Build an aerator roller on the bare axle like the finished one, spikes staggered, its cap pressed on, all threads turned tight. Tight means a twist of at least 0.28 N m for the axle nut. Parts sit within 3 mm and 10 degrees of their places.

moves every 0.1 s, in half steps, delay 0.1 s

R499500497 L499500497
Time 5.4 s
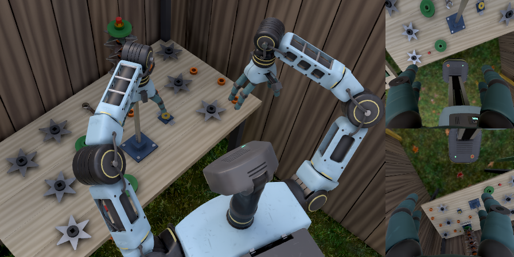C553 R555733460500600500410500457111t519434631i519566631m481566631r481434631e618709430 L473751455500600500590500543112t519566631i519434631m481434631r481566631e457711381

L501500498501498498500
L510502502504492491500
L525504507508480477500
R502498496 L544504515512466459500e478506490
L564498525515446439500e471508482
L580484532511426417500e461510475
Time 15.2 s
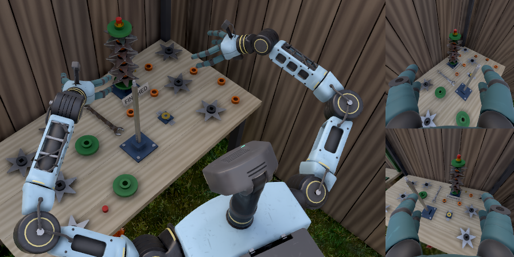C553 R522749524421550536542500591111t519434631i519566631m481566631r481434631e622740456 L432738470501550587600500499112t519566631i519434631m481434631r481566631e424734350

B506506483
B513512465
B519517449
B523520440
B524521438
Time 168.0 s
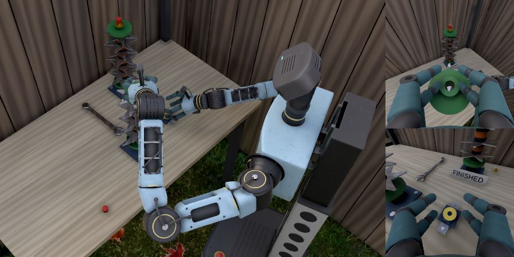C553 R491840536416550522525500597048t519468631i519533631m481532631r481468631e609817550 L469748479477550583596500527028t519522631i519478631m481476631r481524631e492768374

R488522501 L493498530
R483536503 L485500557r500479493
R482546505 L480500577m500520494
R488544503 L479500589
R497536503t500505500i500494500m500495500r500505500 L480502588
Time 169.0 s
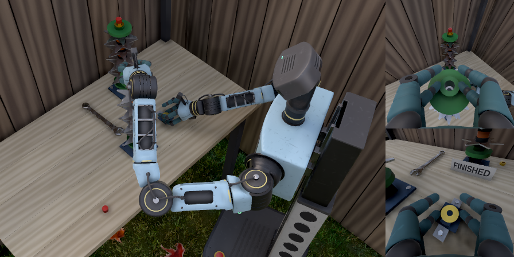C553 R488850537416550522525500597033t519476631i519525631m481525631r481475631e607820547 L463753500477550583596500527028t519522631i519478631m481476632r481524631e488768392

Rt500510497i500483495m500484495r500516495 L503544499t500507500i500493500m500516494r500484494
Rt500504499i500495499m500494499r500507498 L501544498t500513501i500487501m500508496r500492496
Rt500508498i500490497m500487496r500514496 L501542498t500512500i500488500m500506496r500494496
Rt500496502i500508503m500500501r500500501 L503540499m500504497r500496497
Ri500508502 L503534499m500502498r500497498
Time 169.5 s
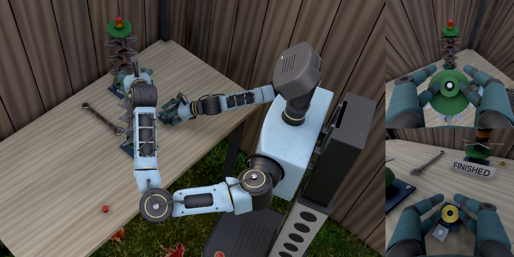C553 R488850537416550522525500597014t519483629i519514629m481523631r481478631e607820547 L463762500477550583596500527052t519534631i519467631m481475630r481525630e489773389

Rm500499500 L503522497m500500499r500499499
Rm500498500r500501500 Lm500499499r500501499
Rt500499500m500497500r500501499 L503504499m500497500r500503500
Rr500502499 Lm500496500r500504500
Lm500494501r500507501
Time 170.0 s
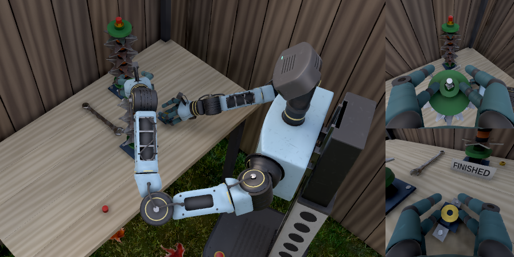C553 R488850537416550522525500597028t519478631i519522631m481524632r481476632e607820547 L463765500477550583596500527054t519535631i519465631m481472629r481527629e489775388

Rm500497499 Lm500493502r500508502
hold
Rr500503499
Rm500497499 L501500498
Lm500499500
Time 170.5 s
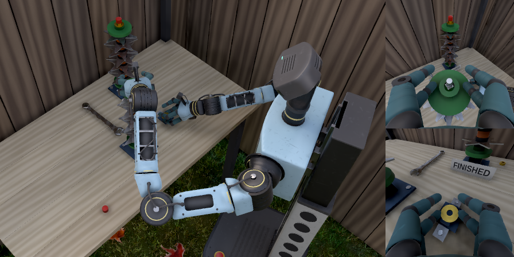C553 R488850537416550522525500597028t519478631i519522631m481523631r481476631e607820547 L463765500477550583596500527054t519535631i519465631m481466631r481534631e489775388

Rr500504499
Lm500499500
Rm500496499 Lr500501500
Lm500499500
Rr500504499
R500490500 L503498493
R500476500r500505499 L506494481m500498500
R501454498 L513488457e507492461
R500430496e487482523 L520482432m500499500
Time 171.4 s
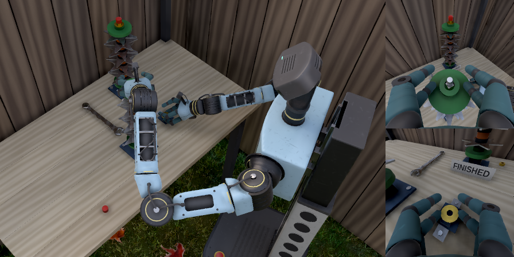C553 R488848537416550522525500597028t519478631i519522631m481523631r481477631e607819548 L464765498477550583596500527054t519535631i519465631m481465631r481535631e490774386

R498408490500498500500m500495499r500505499e481478527 L517480415500498500500
R497392483500496500500e472476527 L505484408500494500500m500501500
R493382477500494500500e462476525 L480494409500486500500
R489372471500492500500e453478520 L450504413500476500500
R488368468500490500500r500506499e442476517 L424514417500468500500
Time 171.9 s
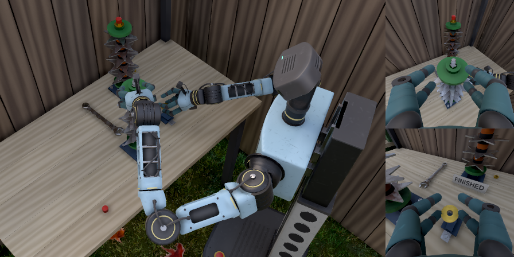C553 R487828534416550520523500597028t519478631i519522631m481523631r481477631e601814553 L463763481473550582595500532054t519535631i519465631m481465631r481535631e495773370

R487364466500490500500e434474514 L408520423498462499500
R488364464500490500500e425472510 L403522427499460502500
R490362465500490500500e419468505 L404524432499460502500
R489362462502490501500m500494498e411462501 L419522441499466502500
R487362461501488503500e408456495 L439514455500474500500
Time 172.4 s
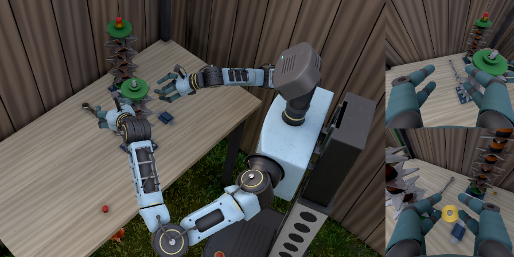C553 R484800527415551514516500599028t519478631i519522631m481523631r481477631e586808555 L444767466452550573584500555054t519535631i519465631m481465631r481535631e499773363

R485366456499488502500e404450489 L462508472500484500500
R484370449500486500500e402442484
R479376440500484500500e401436477 L494500495
R477380430500480500500
R474390422499478502500m500494499
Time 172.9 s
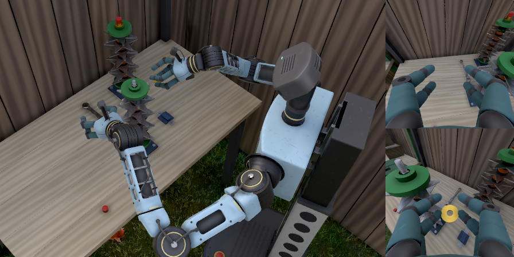C553 R480776518414550507508500600028t519478631i519522631m481523631r481477631e570799552 L437769461446550568578500562054t519535631i519465631m481465631r481535631e499773362

R472402417499476502500r500506498
R474422422499478502500
R480446438499482502500
R488468459m500493498
R496484480
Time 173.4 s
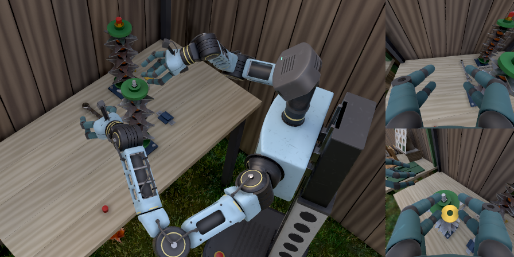C553 R474757501414551493492500600028t519478631i519522631m481523631r481477631e553786543 L437769461446550568578500562054t519535631i519465631m481465631r481535631e499773362

Rr500506499
R503496499500498500500
R502498501
hold
Rr500507498
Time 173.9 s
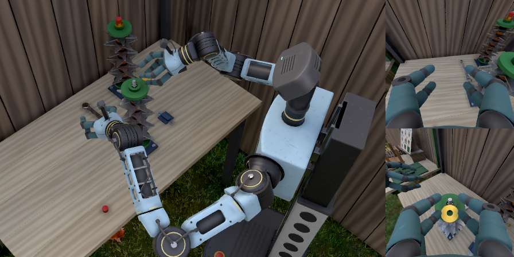C553 R473755499414550492490500600028t519478631i519522631m481523631r481477631e552785543 L437769461446550568578500562054t519535631i519465631m481465631r481535631e499773362

Rm500493499
hold
R505500502 L504498502
R505500504 L505498502
Rm500492498r500507498
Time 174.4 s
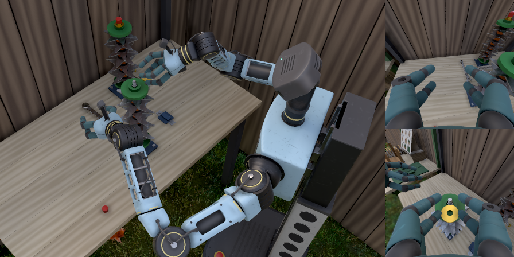C553 R473756499414550492490500600028t519478631i519522631m481523631r481477631e552786543 L437769461446550568578500562054t519535631i519465631m481465631r481535631e499773362

hold
hold
hold
R494498499
R479500497
R458500496
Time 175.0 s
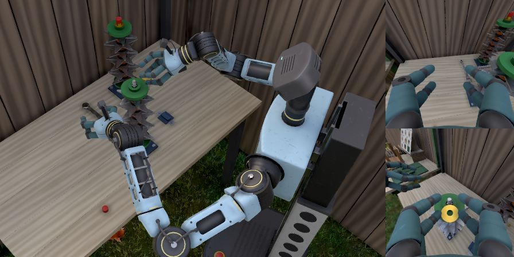C553 R473756500414550492490500600028t519478631i519522631m481523631r481477631e552785542 L437769461446550568578500562054t519535631i519465631m481465631r481535631e499773362

R445502495m500492497
R452508495
R469516497
R485526500r500508498e505510502
R496532500t500494500i500506500m500498498r500502499 L504498502
